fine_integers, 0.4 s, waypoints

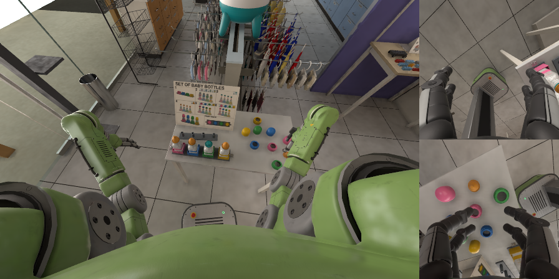R 409 -464 172, -1 1 -100, -82 57 1, 54, tips 19 -35 146, 18 35 147, -18 35 147, -18 -35 146. L 410 396 216, 0 0 -100, 67 -75 0, 126, tips 18 74 147, 18 -74 147, -18 -74 147, -18 74 147. Base. Camera 99 -5 845, 50 -4 -87, -8 -100 0
40898,-46449,17161,-14627,27800,187,5358,1866,-3472,14644,1842,3485,14655,-1842,3492,14680,-1842,-3510,14644,41039,39555,21628,29347,11191,65,12610,1842,7400,14658,1842,-7406,14654,-1842,-7406,14654,-1842,7407,14654,0,0,0

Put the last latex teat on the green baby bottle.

41357,-54271,10838,-14634,27817,-14,5402,1866,-3493,14647,1842,3455,14660,-1842,3481,14683,-1842,-3467,14660,41048,39486,21649,29364,11197,62,12610,1842,7400,14657,1842,-7407,14654,-1842,-7407,14654,-1842,7407,14654,-8,7,2
